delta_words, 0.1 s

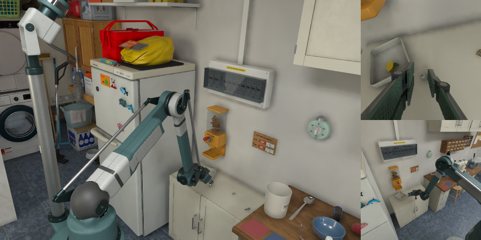R 246 1155 1725, 40 68 62, 64 27 -72, 32. Camera 1845, 1 37 93, 100 -3 0

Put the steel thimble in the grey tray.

R right 1 down 4 away 2 tipaway 0
